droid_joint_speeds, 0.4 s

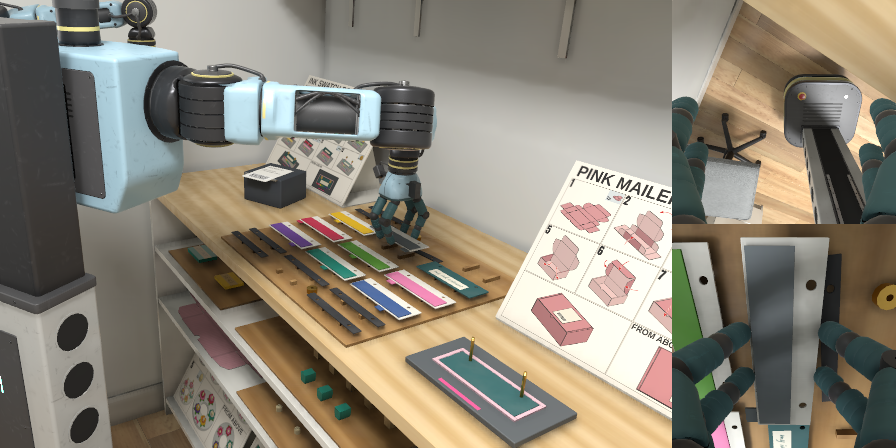R joints 90 65 -105 90 90 -75 55, 490 -376 50, 0 0 -100, 86 -51 0, 44, tips 19 -30 131, 19 31 131, -19 30 131, -19 -30 131. L joints 109 60 -93 115 -76 98 -33, 416 223 237, 0 0 -100, 0 -100 0, 112, tips 19 66 131, 19 -66 131, -19 -66 131, -19 66 131. Torso joints 669. Base. Camera -656 -808 538, 83 42 -36, 46 -89 4

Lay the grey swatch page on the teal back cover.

[0.24, 0.66, 0.19, 0.48, 0.01, -0.43, -0.17, 0.73, 0.000, 0.000, 0.000, 0.000, 0.000, 0.000, 0.000, 0.000, 0.000, 0.000, 0.000, 0.000, 0.00, 0.00, 0.00, 0.00, 0.00, 0.00, 0.00, 0.00, 0.000, 0.000, 0.000, 0.000, 0.000, 0.000, 0.000, 0.000, 0.000, 0.000, 0.000, 0.000, 0.000, 0.000, 0.000, 0.000]
